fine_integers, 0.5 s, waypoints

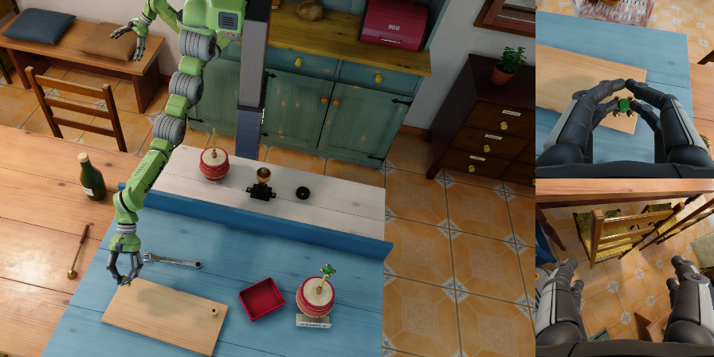R 503 -133 191, 55 37 -75, 81 -45 38, 126, tips 18 -74 147, 18 74 147, -18 74 147, -18 -74 147. L 181 950 99, -6 74 -67, 100 8 0, 0, tips 18 7 146, 18 -6 146, -18 -17 146, -18 15 146. Base. Camera -221 1473 1363, -1 -63 -78, -99 -10 9
50341,-13296,19062,24290,16435,11209,12610,1842,-7384,14667,1842,7366,14673,-1842,7366,14673,-1842,-7366,14673,18066,94970,9934,-16480,-17848,-7370,0,1842,704,14562,1842,-629,14556,-1842,-1737,14626,-1842,1522,14640,0,0,0

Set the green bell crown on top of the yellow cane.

50376,-13345,19128,24290,16427,11245,12610,1842,-7381,14668,1842,7362,14674,-1843,7362,14674,-1842,-7362,14674,26202,80814,17134,-17109,-17374,-7672,0,1842,528,14479,1842,-359,14454,-1842,-1318,14500,-1842,1104,14507,-16,6,0
